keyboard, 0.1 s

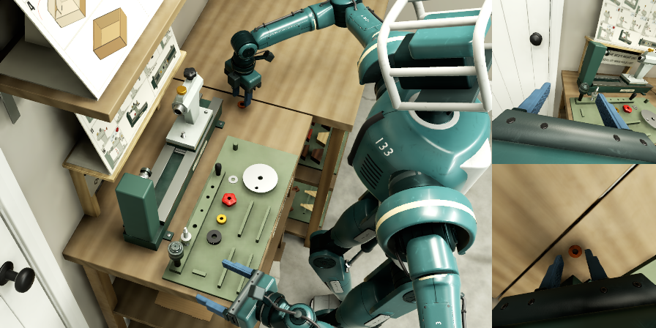R 36 1283 1196, 0 100 0, 67 0 -75, 42. L -21 1127 520, -81 26 52, 54 1 84, 86. Base. Camera 1324, 3 80 59, 100 -4 0

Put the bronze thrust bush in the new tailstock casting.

R> d2 f6 s1
